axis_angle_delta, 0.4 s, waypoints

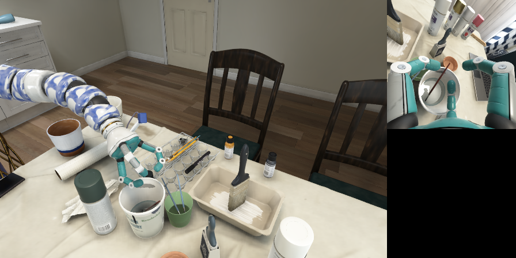R 619 -472 959, 46 -78 -42, -84 -53 6, 46, tips 0 -31 132, 27 15 133, -27 15 133. Camera 633 -891 1394, 19 79 -59, 97 -24 -1

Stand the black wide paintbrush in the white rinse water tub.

position: 3.2 -0.4 3.6; rotation: 0.06 0.08 0.99 16.9; gripper: 4.6; thumb: 0.0 0.0 0.0; index: 0.0 0.0 0.0; middle: 0.0 0.0 0.0
